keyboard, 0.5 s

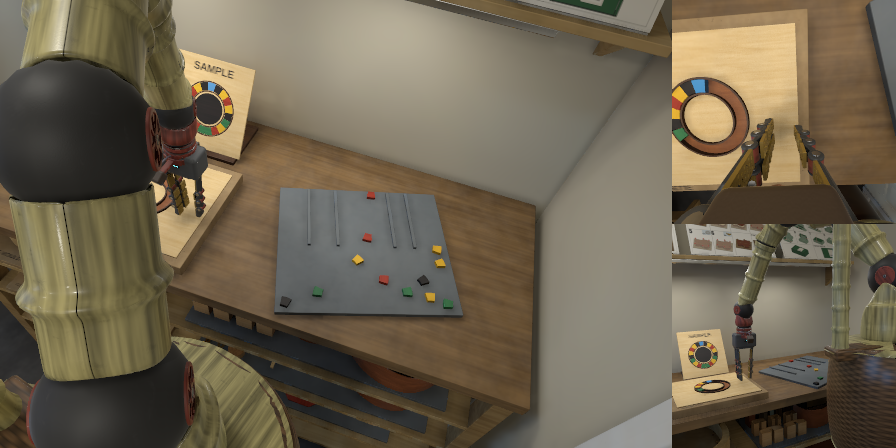R -245 815 705, -2 100 1, 95 2 -32, 32. Base. Camera 1768, 9 76 64, 99 -11 0

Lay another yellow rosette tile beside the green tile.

> d140 s43 e18
